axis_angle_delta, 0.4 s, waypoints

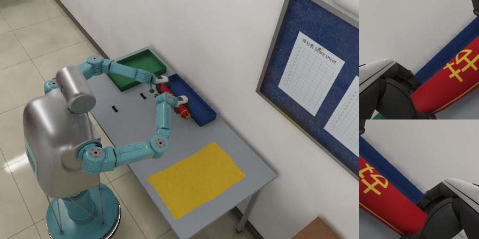R 706 -38 879, 20 1 -98, 98 3 20, 40, tips 16 12 124, 21 66 126, 4 67 126. L 698 146 880, 20 1 -98, -98 -4 -20, 39, tips 14 -15 125, 21 -69 126, 4 -70 126. Base. Camera -71 -1062 2324, 38 51 -77, 84 -55 5

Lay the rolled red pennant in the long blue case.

right position: 0.0 0.0 0.0; rotation: -0.04 -0.65 0.76 0.1; gripper: 2.5; thumb: 0.0 2.0 -0.3; index: 0.0 -1.4 -0.4; middle: 0.0 -0.6 -0.3
left position: 0.0 0.0 0.0; rotation: -0.39 0.57 0.72 0.1; gripper: 2.4; thumb: 0.2 -2.1 -0.4; index: -0.1 1.1 -0.3; middle: 0.0 0.7 -0.3
base: 0.6 0.1 0.0
